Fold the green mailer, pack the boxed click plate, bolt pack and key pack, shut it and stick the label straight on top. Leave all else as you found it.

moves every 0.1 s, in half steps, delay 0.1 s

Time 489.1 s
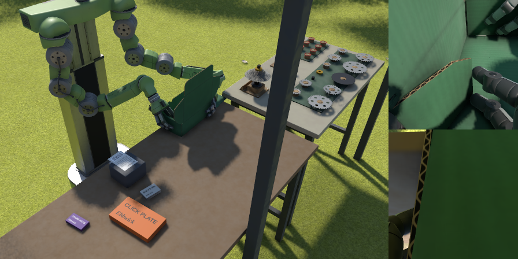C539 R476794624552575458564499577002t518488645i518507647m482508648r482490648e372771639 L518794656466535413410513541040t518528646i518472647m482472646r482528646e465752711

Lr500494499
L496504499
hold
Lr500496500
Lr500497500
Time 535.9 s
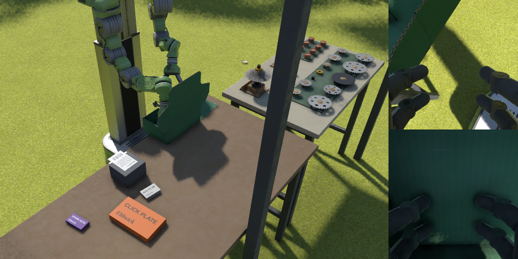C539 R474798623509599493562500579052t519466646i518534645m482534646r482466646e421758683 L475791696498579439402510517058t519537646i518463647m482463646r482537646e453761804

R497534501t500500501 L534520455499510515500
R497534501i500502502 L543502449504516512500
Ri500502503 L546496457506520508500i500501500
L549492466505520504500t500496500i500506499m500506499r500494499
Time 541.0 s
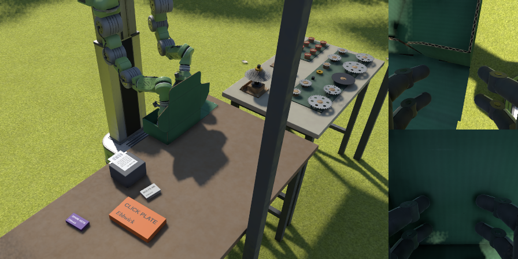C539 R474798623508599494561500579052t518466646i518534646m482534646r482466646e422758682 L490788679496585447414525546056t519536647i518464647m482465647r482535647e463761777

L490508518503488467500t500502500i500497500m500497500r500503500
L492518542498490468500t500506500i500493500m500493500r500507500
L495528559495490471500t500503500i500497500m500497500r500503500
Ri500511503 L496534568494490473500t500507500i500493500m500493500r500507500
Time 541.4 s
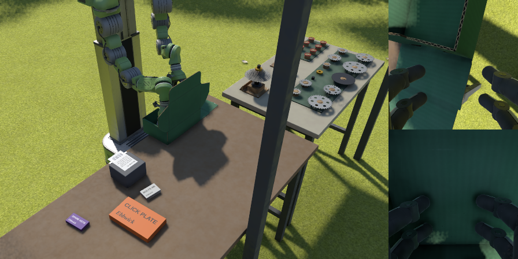C539 R474798623508599494561499579052t518466646i518534646m482534646r482466646e422758682 L488788683521583449419544539066t519541647i518459647m482459647r482541647e459763784

L496532568494490473500t500503500i500497500m500497500r500503500
Rt500495501i500512503 L494532568495490471500t500506500i500493500m500493500r500507500
L496536562497490472500t500503500i500496500m500496500r500504500
L498544544498490470500t500506500i500493500m500493500r500507500
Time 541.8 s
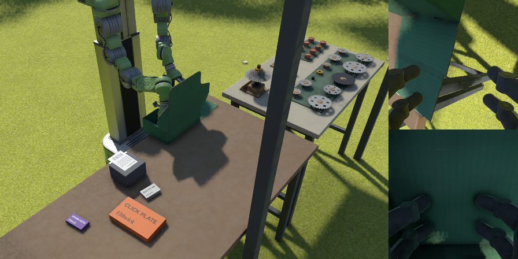C539 R474798623509599494561500579052t518466646i518534646m482534646r482466646e422758682 L487794697541575447427561531078t519547647i518454647m482454647r482546647e456765804

L501550522499488470500t500503500i500497500m500497500r500503500
L503556505500488468500t500506500i500494500m500494500r500506500
L503560497500486468500t500503500i500498500m500497500r500503500
Ri500513503 L503562492500486468500t500506500i500494500m500494500r500507500
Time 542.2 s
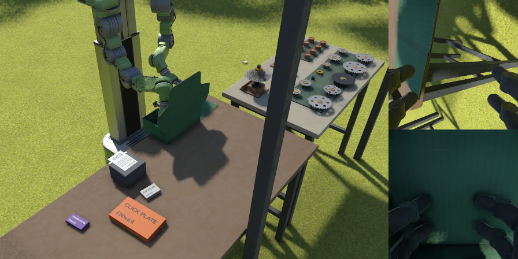C539 R474798623509599494561500579052t518466646i518534646m482534646r482466646e422758682 L487803704560563450440576525089t519552647i518448647m482448647r482552647e460767811

L503562492502486469500t500502500i500498500m500498500r500502500
L503562492502488469500t500506500i500493500m500493500r500506500
Rt500495501i500514503 L502554494501488473500m500495499
Rt500495501 L502532494501494484500
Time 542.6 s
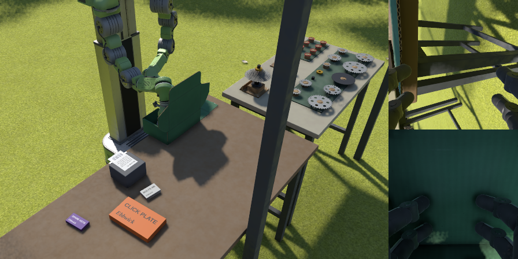C539 R474798623509599494561499579052t518466646i518534646m482534646r482466646e422758682 L488817704579545458459589519102t519559647i518441647m482441647r482559647e461773800

Rt500495501
Rt500495502
L503502499
Ri500514503
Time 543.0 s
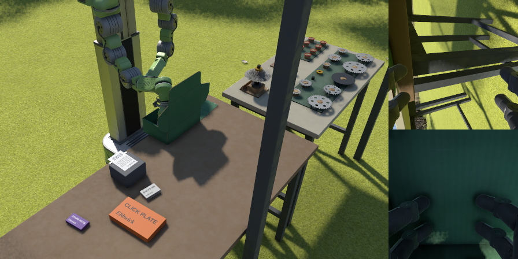C539 R474798623509599494561499579052t518466647i518534646m482534646r482466646e422758682 L488819703582541460463591519106t519561647i518439647m482439646r482561647e460774799

Ri500514503
R499538504500502500500 L515508486500504500500
L532520473500510500500
Rt501494501i500515503 L544520469502522501500
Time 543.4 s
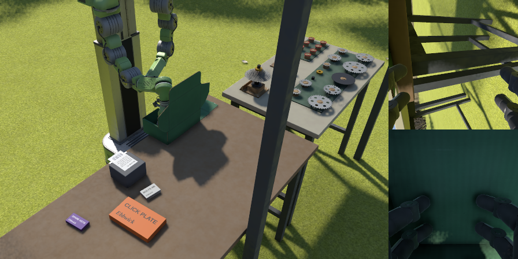C539 R474797623508599494561500579052t518466647i518534646m482534646r482466646e422758682 L490820702581541458463591519107t519561647i518439647m482439646r482561647e460774799

L549512474502532501500
L537486483501528503500
L522460493501518503500
L511442498501508503500
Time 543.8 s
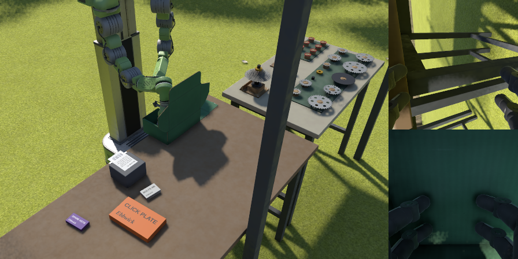C539 R474798623508599494561500579052t519466647i518534646m482534646r482466646e422758682 L498819698572543445466590526106t519561647i518439647m482439646r482561647e459772806

Rt500494500 L510436501503502505500i500499499
L506434500506500506500
Ri500516503 L501434496506500506500
L498434489508500509500i500496499
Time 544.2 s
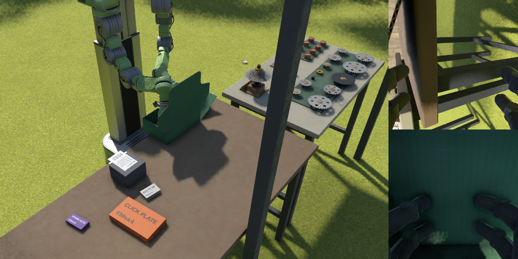C539 R474798623508599494561499579052t519465646i518534646m482534646r482466646e422758682 L499808698569546445464589529104t519561647i518441647m482439646r482561647e458770809

L493436483509500511500i500496499
L489436477509496511500i500496499
Rt500495501i500517503 L484440471509494511500i500496499
L481446462508488513500
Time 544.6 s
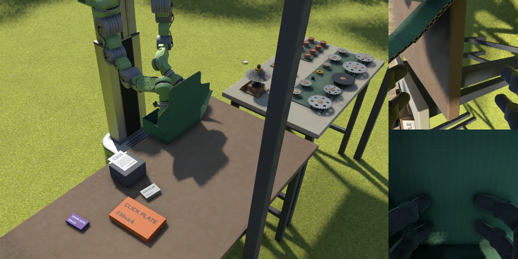C539 R474798623509599495561499579052t518465646i518534646m482534646r482466646e422758682 L497793696566555448457584533106t519561647i518439647m482439646r482561647e458767803

L479452457510482514500i500497499
Rt500496501 L476452454510480514500
L474454451510480514500
Ri500518503 L479462451501478515500
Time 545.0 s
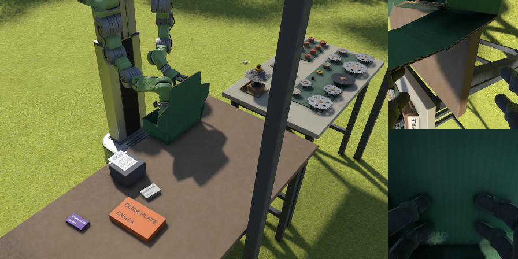C539 R474798623509599495561499579052t518465646i518534646m482534646r482466646e422758682 L492784689566562458447578533109t519561647i518437646m482439646r482561647e457765789

L484476448489476520500i500500501
L489484446480474521500
Rt501496502 L489488444478474520500i500502501
L489490450482486515500
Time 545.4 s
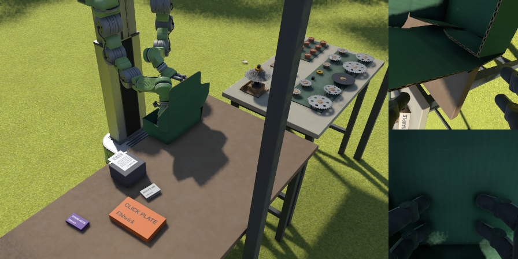C539 R474798623508599495561499579052t518466646i518534646m482534646r482466646e422758682 L488777678564569465431571515109t519561647i518436647m482439646r482561647e455760770

L489494456486504510500i500502500
L493498464490522503500i500502500
L494500468492534497500
L495502471496538499500
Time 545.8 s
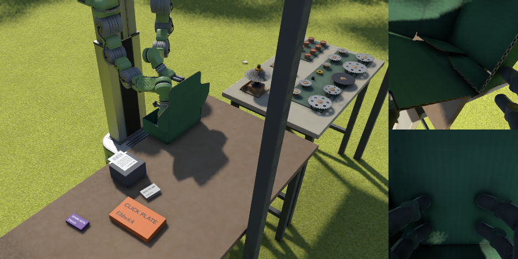C539 R474797623508600494561500579052t519467647i518535647m482534646r482466646e422758682 L486775671559569458428568511108t519561647i518438647m482439646r482561647e455760768

L495504471499540502500t499500500
Rt500495500 L497506472504538506500
L496510473508538509500
Rt500495500 L497514472512534515500
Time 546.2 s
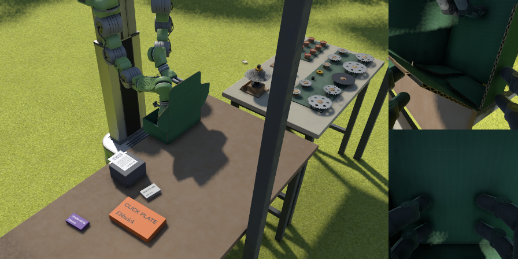C539 R474797623508599494561500579052t519466647i518535647m482534646r482466646e422758682 L484776665545569443432568529107t518561647i518439647m482439646r482561647e457761771

Rt500495501 L499518472519526519500
L501520471525520521500
Ri500518502 L503524472528516522500
L506528477533514522500
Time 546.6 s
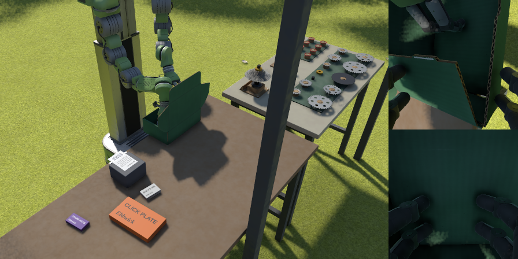C539 R474798623509599495561499579052t518466646i518534647m482534646r482466646e422758682 L483779660525580445433555549108t518561647i518438646m482439646r482561647e460758765

L510528484534514518500
L510526495532518513500i500501500
L511526504526524511500m500501501
L511520504518522508500
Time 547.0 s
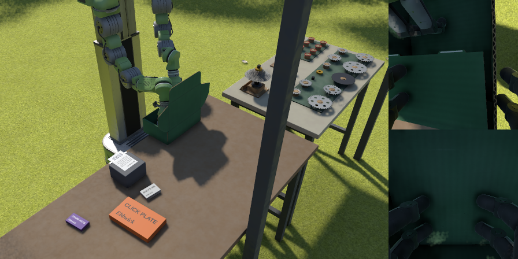C539 R474798623508599494561499579052t518466646i518535646m482534646r482466646e422758682 L483784658510592462434534567107t518561647i518439647m482437646r482561647e464751753

Li500499500m500503501
hold
L503508499m500505501
Lt500502500i500498500m500504502r500502500
Rt500494501 L498508499511496498500
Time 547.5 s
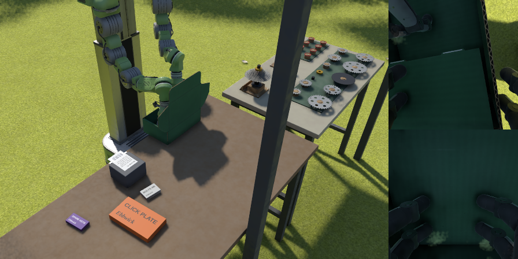C539 R474798623508599494561499579052t518466646i518535646m482534646r482466646e422758682 L484785659503595468440527575107t518561647i518438646m482435646r482561647e466749750

L496506501525494494500e494478460
Ri500517503 L495504503531496489500t500502500i500498500m500504502r500502500
L498506506529504491500m500506502
L505508510518516491500
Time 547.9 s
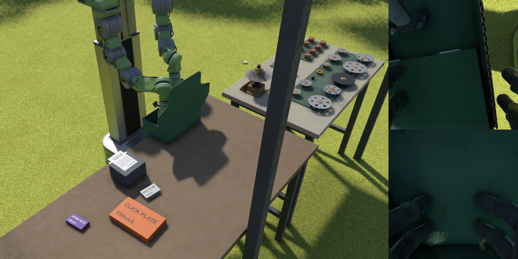C539 R474798623508599494561499579052t518466646i518535646m482534646r482466646e422758682 L483785660509598480440521577111t518564647i518437647m482432646r482564647e465745744

L513512513509528492500m500509503
Rt500494502 L516514514506534494500m500511503
Rt500494502 L518516515504536493500t500499500i500501500m500508502
L520516509505536491500i500502501m500505502r500499500
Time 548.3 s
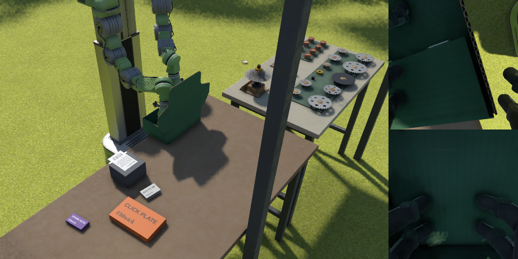C539 R474798623508600494561499579052t518466646i518535646m482534646r482466646e422758682 L485786662513598486455518588114t518565647i518435647m482431646r482565647e465745743

L521516505506536489500t500491501i500514502m500515503r500487502
L523516501506536489500t500481502i500529502m500530504r500472502
L523518499504536487500t500471501i500542498m500545501r500458499
L524518498504534487500i500532497m500540500r500468498
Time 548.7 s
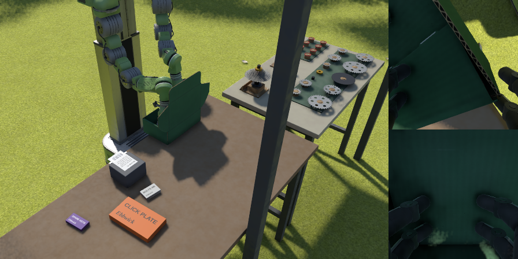C539 R474798623508600494561500579052t518466647i518535646m482534646r482466646e422758682 L489787664516597484481519596092t518556648i518448648m482437647r482553649e466748746

L522514497504532487500t500492499i500509499m500520500r500491499
Rt500493501 L522510497504530487500t500504500i500491501m500497500r500509501
L521510494503528484500i500492503m500494499r500507502
L520510492503528484500t500496499i500501502m500497499r500499501
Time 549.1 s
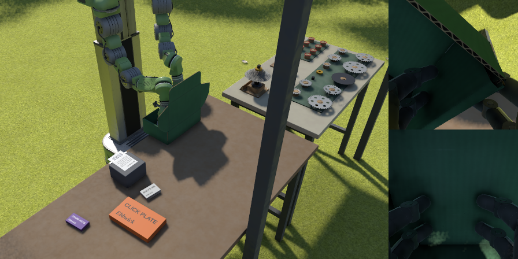C539 R474798623508600494561500579052t518467647i518535646m482534646r482466646e422758682 L493789663521596482507517598051t518540648i518472647m482462649r482529648e466751746

L518510491503528484500t500493498i500506501r500495500
L518510491503528486500t500495499i500504500m500502500r500497500
L516510491500526487500t500492498i500509500m500509499r500492500
L514508490500526487500t500497499i500507499m500503499r500497500
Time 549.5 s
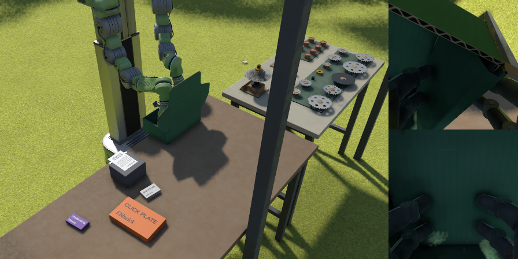C539 R474798623508600494561500579052t518466647i518535646m482534646r482466646e422758682 L496791662528594479528513595050t518536647i518471649m482458648r482529649e465754747

L510508491499524489500t500495499i500510499m500509499r500495500
L508508488499524489500t500499500i500509499m500501500r500498500
L508510488499524489500t500494499i500510499m500506500r500496500
L510510489499524489500t500498500i500510499m500501500
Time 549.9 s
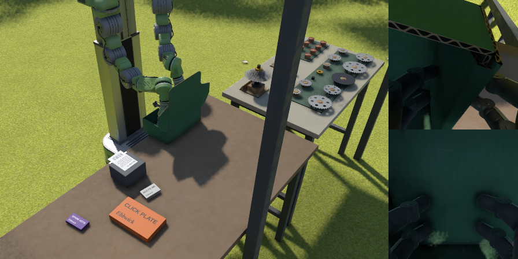C539 R474798623508600494561499579052t518466647i518535646m482534646r482466646e422758682 L498791660531591473546511588039t518531646i518477649m482465647r482524649e465756749

L510510489499524491500t500494499i500512499m500506500r500495500
L510510491501520492500t500499500i500513498m500501500r500497500
L508510494501512492500t500495499i500515497m500506499r500496499
L507510498501506490500t500499500i500516497m500501500
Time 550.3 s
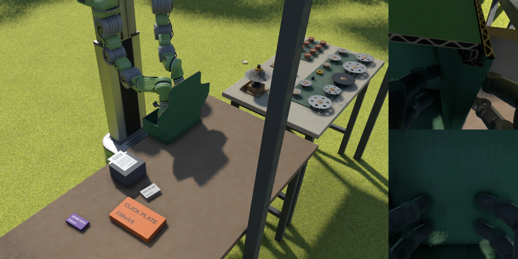C539 R474798623508599494561499579052t518466647i518535646m482534646r482466646e422758682 L498792658532589467560508579031t518526645i518479650m482469648r482519649e465758750

Ri500516503 L506510500501502490500t500495499i500518496m500505499r500496499
L506510500501498492500t500499500i500519496m500501500r500495500
Rt500493500 L506512500503498492500t500495499i500522495m500506500r500492500
L508512501503498492500t500499500i500522494m500501500r500491499
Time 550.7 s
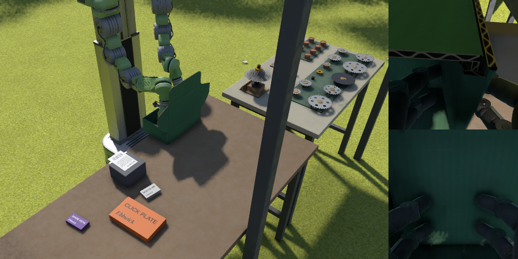C539 R474798623508599494561499579052t518467646i518535646m482534646r482466646e422758682 L498792657535587466563505578026t518523645i518481650m482472647r482519649e464759751

L508512501501500492500t500494498i500526492m500507499r500486497
Rt500495501 L510512501499500489500t500498499m500501499
Rt500499501i500504502m500497500r500503500 L509512503498500489500t500492498i500531490m500508499r500479495
Rt500505500i500492500m500491499r500509499 L510510501498498489500t500495499i500531489m500502500r500480494
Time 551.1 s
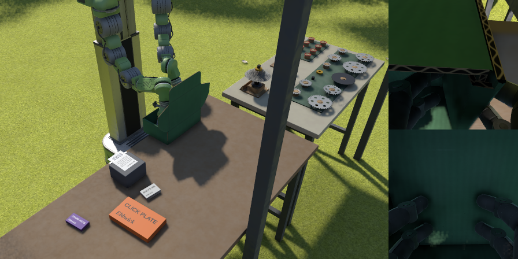C539 R474798623509599495562499579055t518464646i518535646m482534646r482466646e422758682 L498792657540585465563503578023t518521644i518482651m482477646r482520651e463760752

Rt500510499i500485497m500485497r500514497 L512508502498498489500t500490498i500537487m500507500r500473492
Rm500488498 L512508502498500489500t500492498i500537486m500503500r500474491
Rt500509499i500489499m500497499r500503499 L512508502498500487500t500491497i500539484m500504499r500473489
Rt500505500i500497501m500505501r500495501 L510508501499500489500i500541482m500502500r500472488
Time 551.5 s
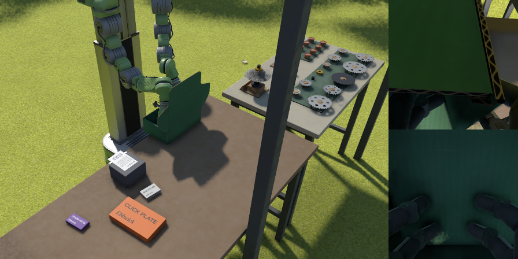C539 R474798623508599493562500579048t518466645i518529644m482522644r482478644e422758682 L498791657544581462563503578022t518519645i518482652m482482646r482518652e462762754

Rt500503501i500502502m500508502r500493502 Lt500490496i500543480m500502500r500470486
Ri500504502m500507502r500493502 Li500544479r500468485
Rt500502501m500505501r500495501 Lt501489495i500544478r500467483
Ri500505503m500504501r500496501 Lt501489495i500544477r500466482
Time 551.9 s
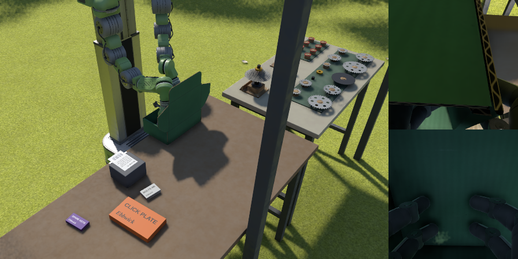C539 R474798622507599492562502578044t518466645i518526644m482528646r482473646e422759682 L498791657546579460563502578020t518519645i518483652m482485646r482517652e461762755

Rt500501501i500506503m500503500 Lt500489495i500542477r500465481
Rr500498500 Lt500490495i500538478r500466481
Rr500498500 Lr500468481
Rt500501501m500501500 Lt500493497i500533479r500467481
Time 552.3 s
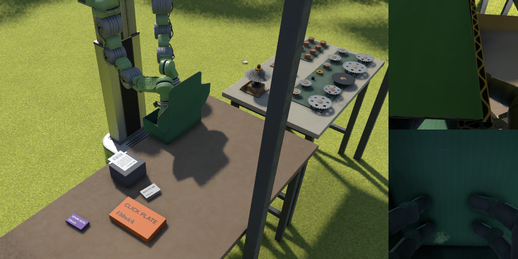C539 R474798623507599492562502579044t518466645i518526644m482532646r482469646e422759683 L499792658547579461562501578004t518514642i518494649m482485646r482512649e461763755

Ri500507503 Lr500467480
Rm500501500 Lt500494498r500466480
Lr500466479
Rr500499500 Lt500495498r500465479
Lr500464478
hold
Lt500496499
Lr500463477
Lt500497499r500462477
Lt500494499i500535478m500503500r500459476
L501500498501504496500m500502500
L504500499502506494500t500491498i500538476m500505499r500457474
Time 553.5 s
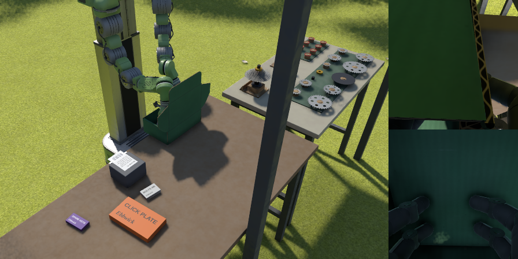C539 R474798623507599492562502579044t518466645i518526644m482533646r482467646e422759683 L500792658548579462562501579004t518513643i518494649m482486646r482511650e461763755

L505500497t500493498i500538477m500502500r500459475
L505500497504506495500r500459474
L505500497
Li500539476
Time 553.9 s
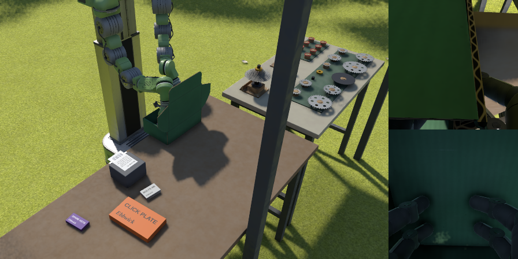C539 R474798622507599492562502578044t519466645i518526644m482533646r482467646e422759683 L500792658548579461563500578004t518512644i518492650m482488646r482510650e461763755

hold
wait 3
L503508499500504494500t500495498
L502518501497504490500i500539475
L502526501496504488500
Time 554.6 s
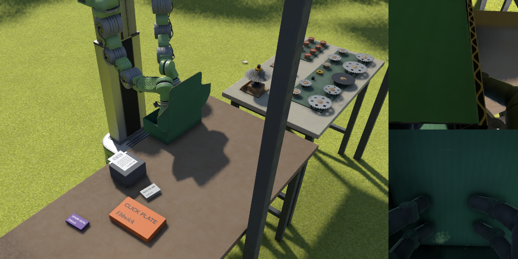C539 R474798622507599492562502578044t519466645i518526644m482533646r482467646e422759683 L500792658549578461563500578004t518512644i518492650m482488646r482510650e461763755

L502534501498504489500i500539475
L501540503499504489500
L501546503501504492500t501495497
Li500538477
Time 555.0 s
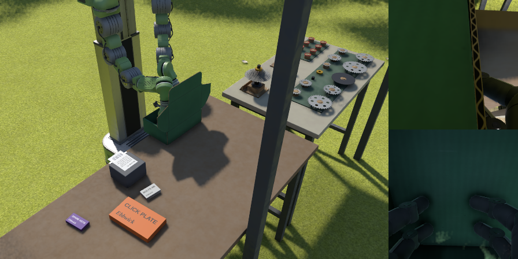C539 R474798623507599492562502579045t518465646i518526644m482533646r482467646e422759683 L500793658553573456563501578004t518513644i518493649m482488646r482510650e460765758

hold
L503542503508504496500
Li500538478
hold
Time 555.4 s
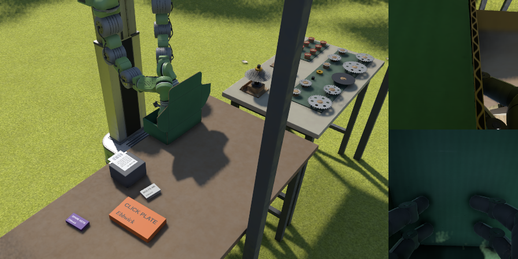C539 R474798623507599492562502579045t518465646i518526644m482533646r482467646e422759683 L500793658554571455563501578004t518513643i518493648m482488646r482510650e460766759

Li500537478
hold
Lt500495499i500537479
L501542503
hold
hold
Li500537480
Lt500494498
hold
hold
hold
Lt500495498
hold
hold
hold
Lt500495498
Li500538479
hold
hold
Li500538478
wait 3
L502526501505502497500i500538477
R497530503 L504512499503500497500t500496498
R495510503505504497500 L504506499502502494500
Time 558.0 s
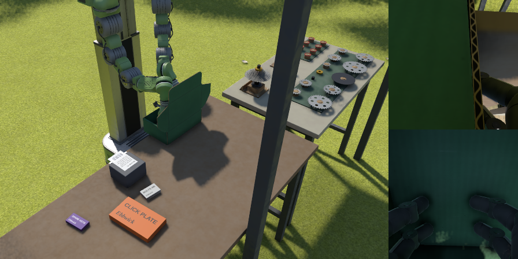C539 R474798623507599492562502579045t518465646i518526644m482533646r482467646e422759683 L500793658554572456562501578004t518512643i518493650m482488646r482510650e460766759

R493484502503506497500 L503504499502502494500
R495454503497508490500 L503504499i500539476m500501499
R495426503490506486500t500499500i500505501m500502500r500499500
R494412506486502480500
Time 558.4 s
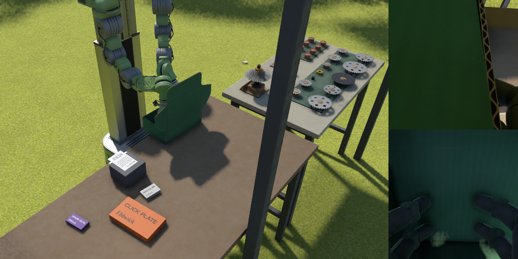C539 R474795622509599492564500577049t518467646i518532646m482533646r482467646e421758683 L501793657555571456562501579005t518513644i518493650m482488646r482509649e460766759

R496412505482500479500i500502500 L500504506t501493497
R505428491483500482500 L515506494
R517448474487500487500 L529506482t501492497m500504499
R527464458492500491500 L541506474t500491496
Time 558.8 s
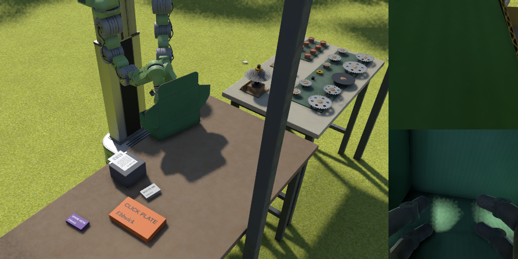C539 R474776621523595480565500576053t518466646i518535647m482534646r482466646e418755685 L502792656555571456562501578005t518515644i518494649m482486646r482506649e461765757

R531472453494500492500r500499500 L545504467m500505499
R532474454494498494500r500498501 L549504468t500490496
R530474455494498494500 L549502468m500506498
R530474455494500494500 L548502470
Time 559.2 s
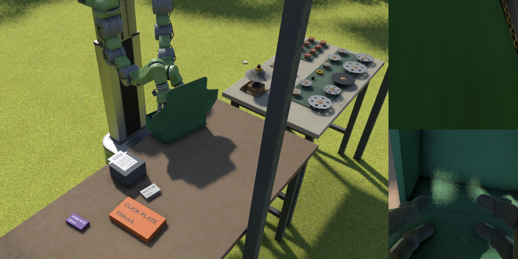C539 R480770611528593476565500576053t518466646i518535647m482534646r482467646e423751677 L511793649554572456563501578005t518515644i518494649m482486646r482506649e465762750

R527476456494500494500r500498500 L547502467t501489495m500507497
R518484472r500498500 L547502467500498494500
L549502468m500508498
R501498503r500499500 L547500467t500488495
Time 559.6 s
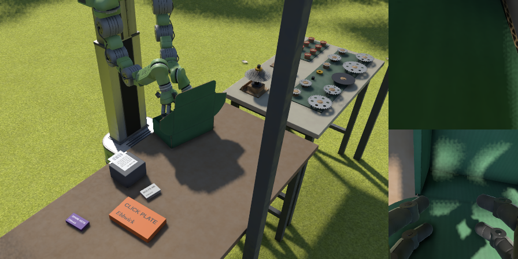C539 R485766604531592474565500576053t518466646i518535647m482534646r482465647e426748673 L521793642554572457562500578005t518515644i518494649m482486646r482506649e469757742

R501498504r500501500 L546500471m500509498
L529500482m500510497
L513502494t501487495
Li500537476
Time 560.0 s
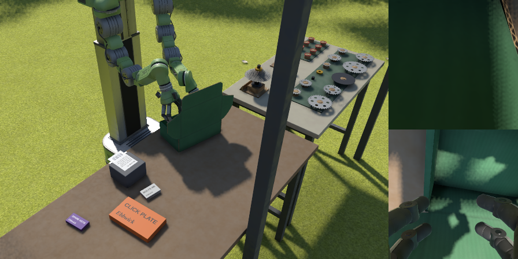C539 R485766604531591474565500576053t518466646i518535647m482534646r482465647e426748673 L528793636554572456563501578005t518515644i518494649m482486646r482506649e473754738

Lt501487494m500511496
hold
Lt500486494m500512496
B502499500
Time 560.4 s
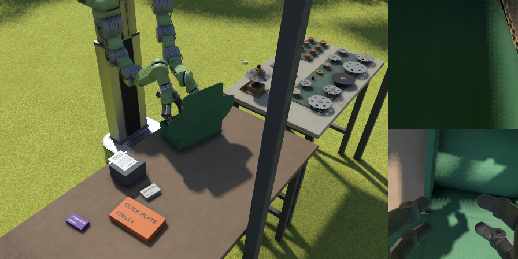C539 R485766604531591474565500576053t518466646i518535647m482534646r482465647e426748673 L529793636554572456563501578005t518515644i518494649m482486646r482506649e473754738

B503498500
Lt501486493m500513495 B504497500
B505497500
L499500502t501485493m500514495 B507496500
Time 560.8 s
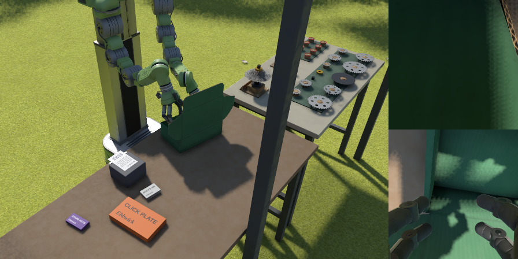C539 R486766603531591474565500576053t518466646i518535647m482534646r482465647e426748672 L529793635554572456563500578005t518514644i518494649m482486646r482506649e473754736

Lt500485493 B507496500
L501500503499498496500 B508495500
B508495500
L499500504m500515494 B509494500
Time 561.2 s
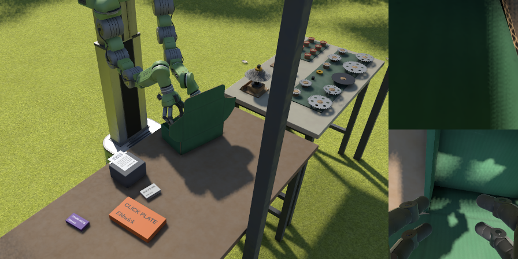C539 R487766599531591474565500576053t518466646i518535647m482534646r482465647e427748668 L531793631554572456563501578005t518514644i518494649m482486646r482506649e475754732

Lt501484493 B509494500
Lm500516494 B510494500
Lt501484492 B510495500
Lm500516493 B509495500
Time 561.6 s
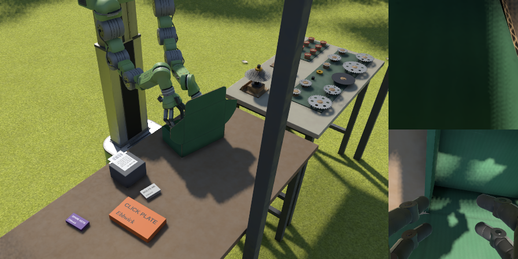C539 R488766595531591474565500576053t518466646i518535647m482534646r482465647e428748665 L532793627554572456563501578005t518514644i518494649m482486646r482506649e476754729

Lm500517493 B508495500
Lt500483492 B508495500
B507496500
B506496500
